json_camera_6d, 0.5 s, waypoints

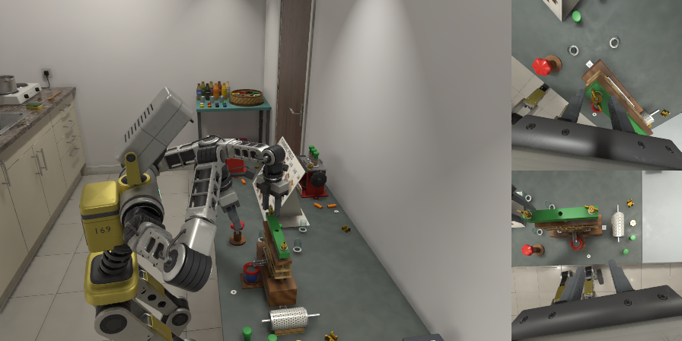R -59 140 1039, 26 83 50, 33 41 -85, 44. L 56 138 1301, -2 90 43, 69 32 -65, 44. Base. Camera 911, 2 -90 -43
{"right": {"position": [-0.059, 0.140, 1.039], "rotation": [0.907, -0.388, 0.164, 0.329, 0.409, -0.851], "gripper": 0.044}, "left": {"position": [0.056, 0.138, 1.301], "rotation": [0.725, -0.286, 0.627, 0.689, 0.321, -0.650], "gripper": 0.044}, "base": [0.000, 0.000, 0.000]}

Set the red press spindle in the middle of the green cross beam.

{"right": {"position": [-0.059, 0.140, 1.039], "rotation": [0.907, -0.388, 0.164, 0.329, 0.410, -0.851], "gripper": 0.078}, "left": {"position": [0.045, 0.103, 1.297], "rotation": [0.737, -0.297, 0.607, 0.676, 0.327, -0.661], "gripper": 0.044}, "base": [0.000, 0.000, 0.000]}
